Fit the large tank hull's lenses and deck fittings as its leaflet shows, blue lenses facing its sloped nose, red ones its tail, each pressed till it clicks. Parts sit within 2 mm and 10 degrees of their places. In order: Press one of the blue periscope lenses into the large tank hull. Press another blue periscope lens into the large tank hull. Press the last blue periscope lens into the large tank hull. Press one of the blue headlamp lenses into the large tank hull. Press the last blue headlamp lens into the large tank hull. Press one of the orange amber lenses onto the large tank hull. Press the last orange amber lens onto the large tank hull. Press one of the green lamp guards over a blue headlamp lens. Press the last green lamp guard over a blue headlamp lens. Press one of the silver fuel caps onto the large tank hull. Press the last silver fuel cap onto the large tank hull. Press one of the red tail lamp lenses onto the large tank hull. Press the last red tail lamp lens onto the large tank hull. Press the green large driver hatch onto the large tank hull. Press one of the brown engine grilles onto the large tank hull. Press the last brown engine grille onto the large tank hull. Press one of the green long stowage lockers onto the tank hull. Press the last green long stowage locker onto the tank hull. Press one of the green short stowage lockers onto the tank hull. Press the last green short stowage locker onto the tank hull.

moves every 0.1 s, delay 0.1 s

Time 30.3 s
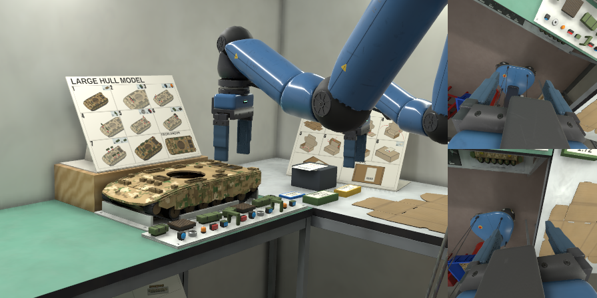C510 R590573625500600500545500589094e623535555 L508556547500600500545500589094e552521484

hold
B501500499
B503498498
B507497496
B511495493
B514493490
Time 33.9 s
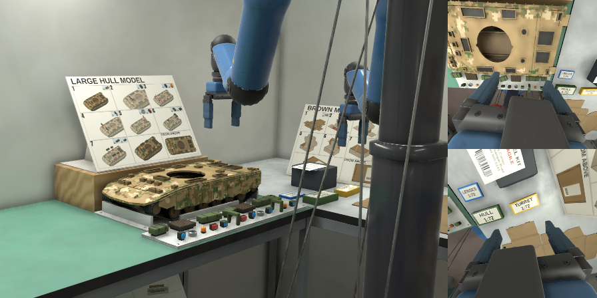C510 R607573712500600500577500564094e609535634 L501556672500600500577500564094e516521597

hold
hold
hold
hold
R507500491500502500500 L510507499500498500460
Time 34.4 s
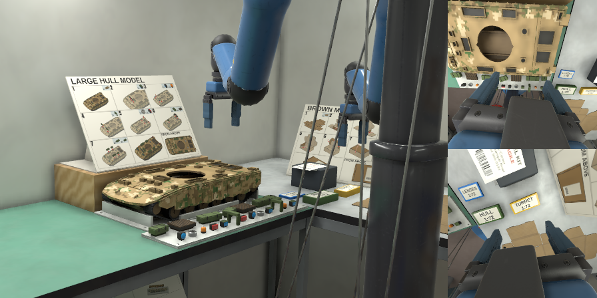C510 R607573711500600500577500564094e609535634 L501556672500600500577500564094e516521597

R516499481500505500500 L522515496500493500460
R525499471500510500500 L530521494500483500460
R530500464500514500500 L535524494500474500460
R528504465500514500500 L535524495500469500460
R523508472500511500500 L532523495500468500470
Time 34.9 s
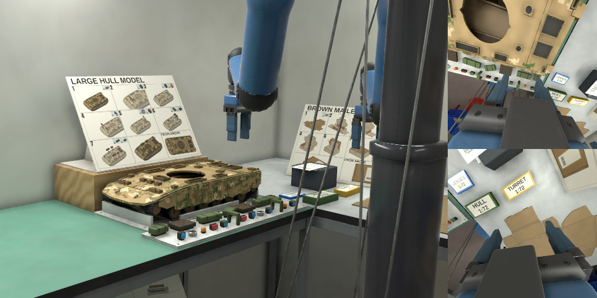C510 R620573696499600500588500548094e610537620 L517568670500600499548501588041e523524592

R514511483499507499500 L530523496501468500500
R506512493499503499500 L529523497501468500500
R502508498 L530523497500467499500
L530523495500467499500
L530522495500468500500
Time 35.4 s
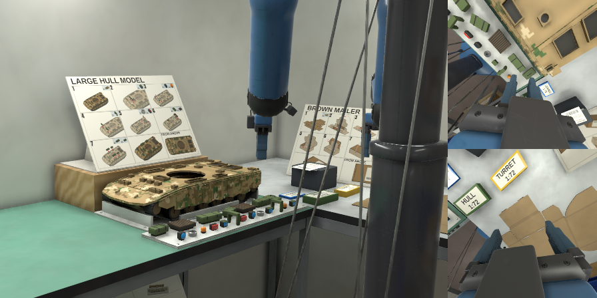C510 R624578691500600500591500542094e609537615 L534581667500600500487500599025e529527588

R500499499 L530522496500468500500
L530524496501467500500
L528525496501468500500
L527528496500473499500
L525529497500479499500
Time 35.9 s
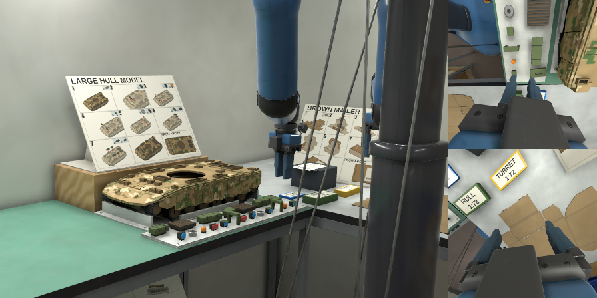C510 R624578691500600500591500542094e609537615 L550595665500600499434500575025e535527588

L517524498501488500500
L509516499501495500500
L503508499
hold
hold
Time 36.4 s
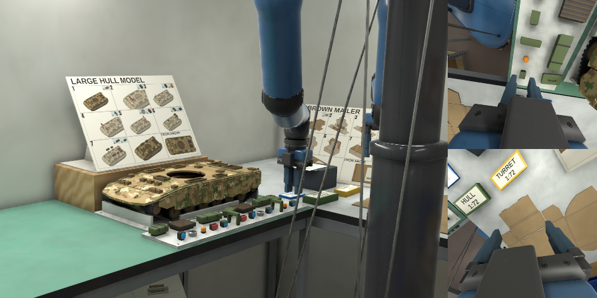C510 R624578691500600500591500542094e609537615 L555603664500600500425500566025e537526589

hold
L499510500
L499520500
L500519500
L500514500
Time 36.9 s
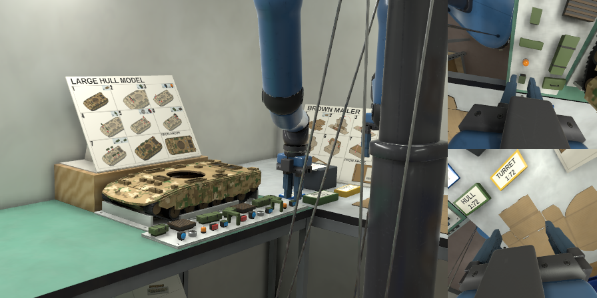C510 R624578691500600500591500542094e609537615 L555610664500600500425500567025e537524591

L500509500
L500504500500500500475
hold
hold
hold
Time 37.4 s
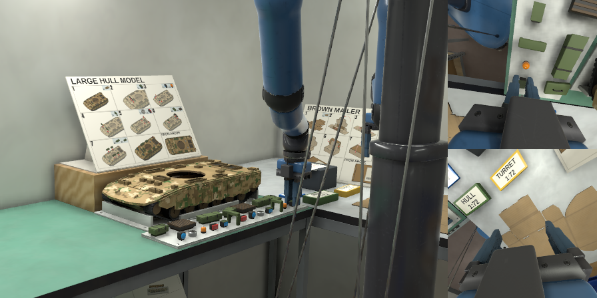C510 R624578691500600500591500542094e609537615 L555612664500600500425500567014e538524592

L500498499
L499487499
L496474499500501500500
L484464497500505500500
L470459494500511500500
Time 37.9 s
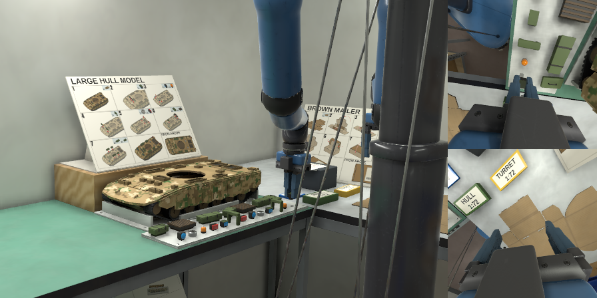C510 R624578691500600500591500542094e609537615 L553604664500600500427500568014e537526589

L458464491499517500500
L450473489499522500500
L446480488499525500500
L444485488500527501500
L443489489500528501500
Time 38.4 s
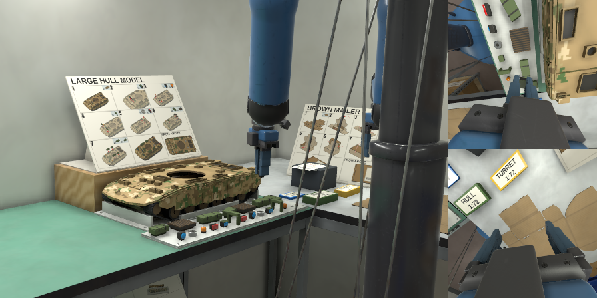C510 R624578691500600500591500542094e609537615 L525587658501600501463500593014e526531578

L441492488499527501500
L441493488500527501500
L442494488500527501500
L442494488500527501500
L442494488500527500500
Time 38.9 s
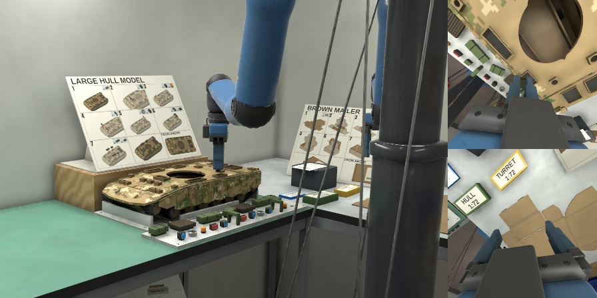C510 R624578691500600500591500542094e609537615 L496584652500600500509500600014e519532576

L441494488499528500500
L442495488499527501500
L442497488500525501500
L443499488500522501500
L448502489500516501500
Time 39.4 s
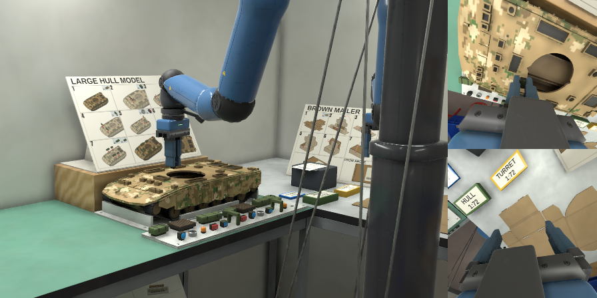C510 R624578691500600500591500542094e609537615 L461581645501600500559500580014e505528579

L457505491500509501500
L471509494500505501500
L484510497
L494506499
hold
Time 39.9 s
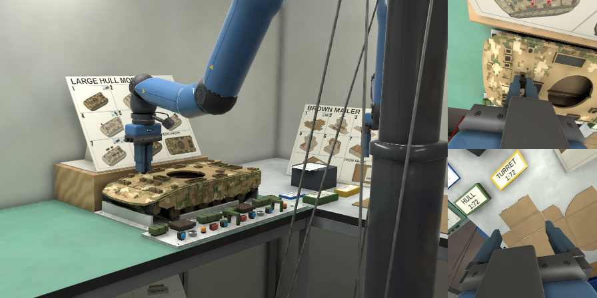C510 R624578691500600500591500542094e609537615 L446585642500600500567500574014e498525581

L501500500
hold
L500501500
L500503500
L501506500
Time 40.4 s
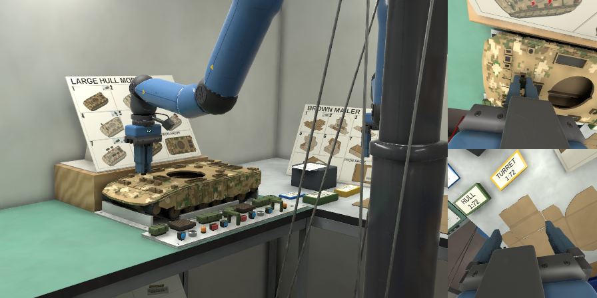C510 R624578691500600500591500542094e609537615 L447586642500600500567500575014e498525581

L501508500
L501508500
L500510500
L500514500
L500511500
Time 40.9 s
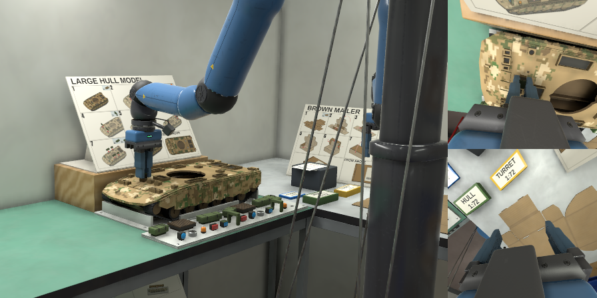C510 R625578691500600500591500542094e609536615 L447589642499600500567501575014e498524581

L500511500
hold
hold
hold
L500508500
L500505500
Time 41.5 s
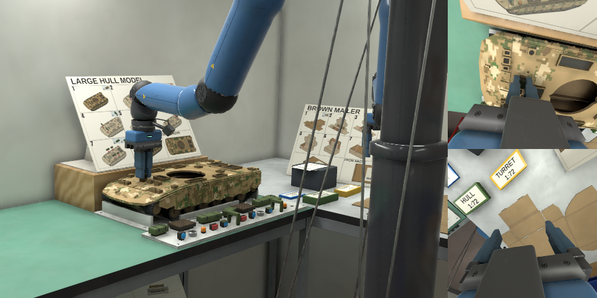C510 R625578691500600500591500542094e609537614 L447589642499600500567500574014e498525581

L500502500
L500499500
hold
hold
hold
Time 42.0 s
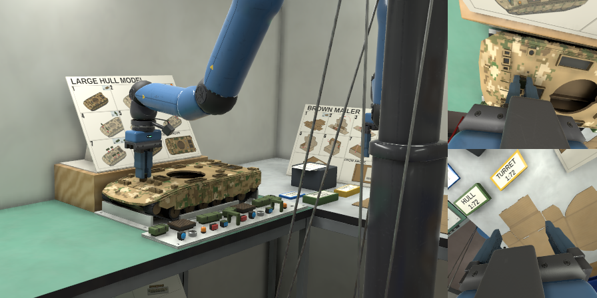C510 R624578691500600500591500542094e609537615 L447589642500600500567500574014e498525581

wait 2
L500500500
L500501500500499500511
L500502500
L500502500500500500500
hold
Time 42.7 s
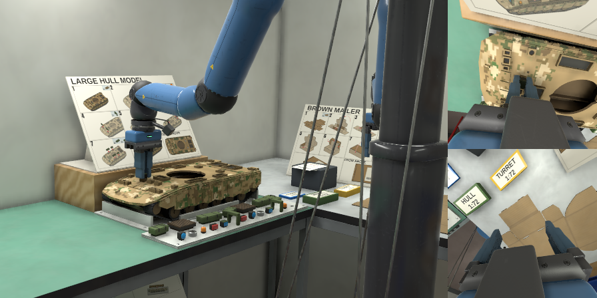C510 R624578691500600500591500542094e609537615 L447590642500600500566500575019e498525581

hold
hold
hold
hold
hold
